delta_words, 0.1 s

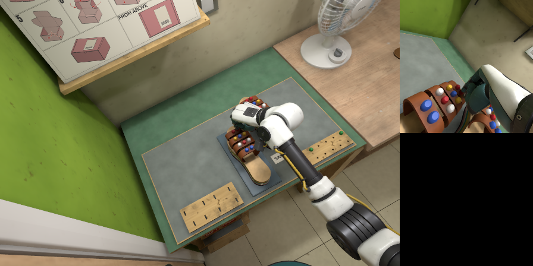R 0 774 434, -22 96 16, -79 -27 55, 0, tips 21 44 80, 18 47 124, 6 43 75, -10 40 66, -22 39 60. Base. Camera 896, -15 87 47, 99 17 0

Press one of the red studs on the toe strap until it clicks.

R right 1 down 13 near 2 tipaway 0t500500500i500502500m500500501r500500500l500500500 B500500500
